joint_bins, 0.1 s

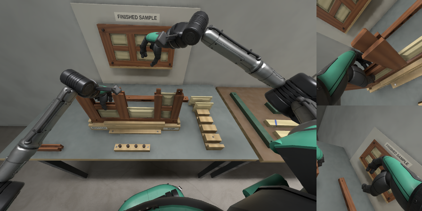R joints 76 58 -54 114 61 -55 29, 569 -132 1133, 37 20 -90, 80 42 43, 39, tips 15 20 124, 24 74 125, 7 73 125, -10 40 66, -21 39 60. L joints 48 25 -41 106 26 -91 25, 537 93 943, 1 14 -99, -95 29 4, 26, tips 14 -30 125, 23 -71 125, 3 -71 122, -10 -40 66, -22 -39 60. Torso joints 270. Base. Head -18 41. Camera 122 -26 1324, 65 -23 -72, -31 -95 3

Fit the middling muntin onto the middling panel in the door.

128 128 128 128 128 128 128 104 128 128 128 128 128 128 128 128 128 128 128 128 128 128 128 128 127 128 127 128 129 128 114 129 137 128 128 122 128 129 121 129 128 128 128 128 128 128 128 128 128 128 128 128
